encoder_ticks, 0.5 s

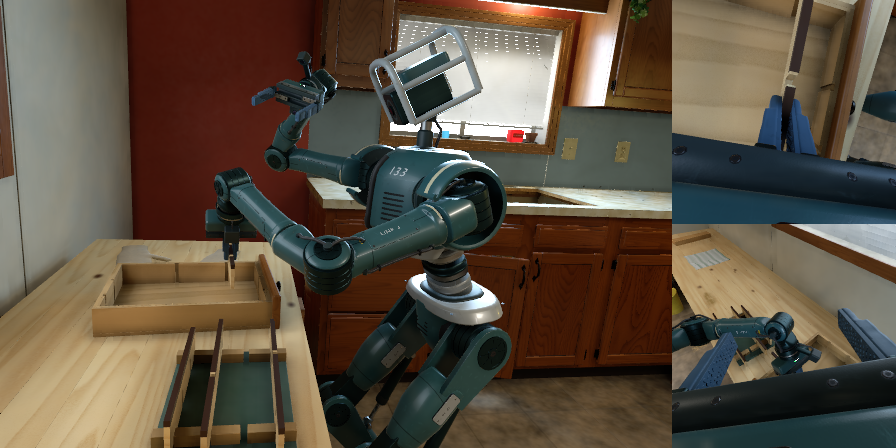R joints 94 45 -30 130 -96 85 29, 366 -99 1260, 70 63 -33, 71 -66 24, 110. L joints 70 9 -61 84 -100 87 -28, 470 -87 915, -5 -48 -87, -100 9 1, 7. Torso joints 314. Base. Camera 612 1033 1250, -33 -92 -22, -94 32 6
3117,2562,1706,3529,953,3017,2379,110,2843,2151,1358,3002,910,3032,1733,7,314,0,0,2048

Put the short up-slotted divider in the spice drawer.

3116,2562,1707,3529,953,3016,2379,110,2839,2117,1341,2974,892,3010,1736,0,314,0,0,2048
